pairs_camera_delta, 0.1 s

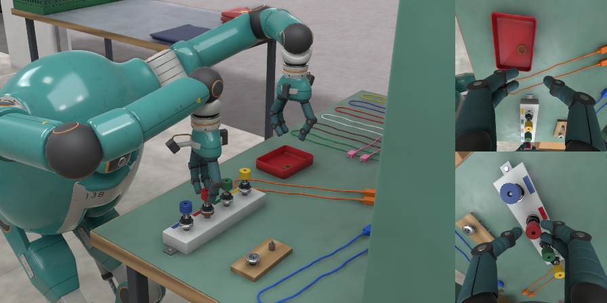R -43 83 1252, 1 91 42, -41 -38 83, 29, tips 0 -24 145, 12 23 147, -12 23 146. L 160 -49 1465, 0 91 42, 76 27 -59, 40, tips 0 29 145, 12 -28 146, -12 -28 146. Base. Camera 704, 0 -91 -42

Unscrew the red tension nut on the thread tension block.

R: position x=-1 y=+0 z=+0 rotation rx=+0.5 ry=+25.2 rz=+11.7 grip=+1 thumb thumb_x=+0 thumb_y=+0 thumb_z=+0 index index_x=+0 index_y=+0 index_z=+0 middle middle_x=+0 middle_y=+0 middle_z=+0 | L: position x=+0 y=+0 z=+0 grip=+1 thumb thumb_x=+0 thumb_y=+0 thumb_z=+0 index index_x=+0 index_y=+1 index_z=+0 middle middle_x=+0 middle_y=+1 middle_z=+0 | base forward=+0 left=+0 turn_left=+0.0
